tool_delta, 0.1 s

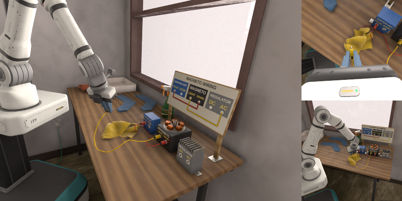R -176 314 709, 16 91 38, 92 0 -39, 11. Base. Camera 449, 2 35 94, 100 -5 0

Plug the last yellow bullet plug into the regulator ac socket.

R466545485492499517489
